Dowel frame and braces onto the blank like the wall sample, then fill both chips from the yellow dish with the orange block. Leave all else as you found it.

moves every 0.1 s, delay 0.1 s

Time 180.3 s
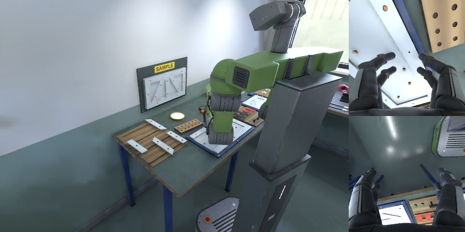C531 R722668539500600500411500454126t518426647i518574647m482574647r482426647e663627494 L560682536500600499471501596049t518532646i518467647m482467647r482532647e555642463

L463500484500480500500
L463499485500480500500
L464499485499480501500
L464500484499481501500
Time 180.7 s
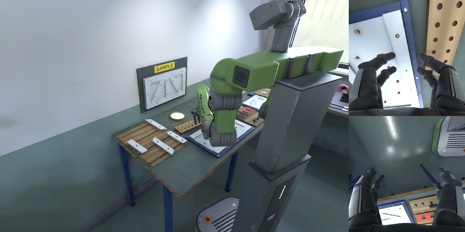C531 R722668538500600500411500454126t518426647i518574647m482574647r482426647e663627494 L545682531501600500444501583049t518532646i518467647m482467647r482532647e551644458

L464499484500481501500
L464500484500481500500
L464500484499480500500
L463500484499480500500
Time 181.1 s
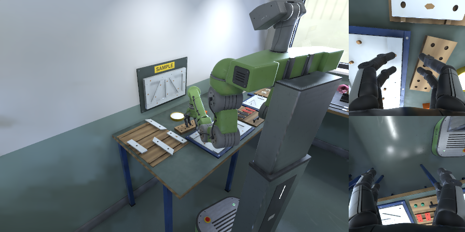C531 R722668538500600500411500454126t518426647i518574647m482574647r482426647e663627494 L530682525501600499424501565049t518532646i518467647m482467647r482532647e547644454

L463499484500480501500
L464499484500481501500
L464499484500481501500
L464500484500480501500
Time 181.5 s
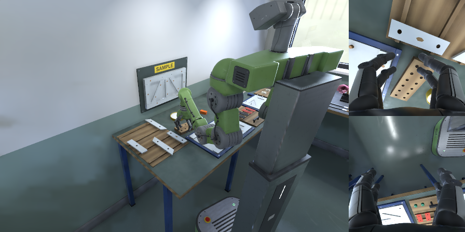C531 R722668539500600500411500454126t518426647i518574647m482574647r482426647e663627494 L515682519501600500409501541049t518532646i518467647m482467647r482532647e543645452

L464500484500480500500
L464499484500480500500
L464499484500481501500
L463499484499481501500
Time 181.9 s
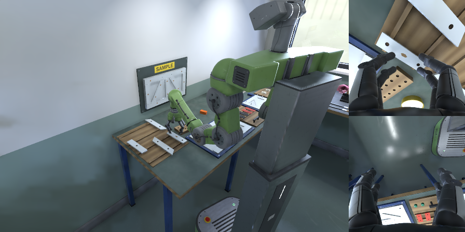C531 R722668539500600500411500454126t518426647i518574647m482574647r482426647e663627494 L500682513501600500401501513049t518532646i518467647m482467647r482532647e539646452

L464499485500481501500
L464500484500480501500
L464499484500480501500
L464499484500480500500
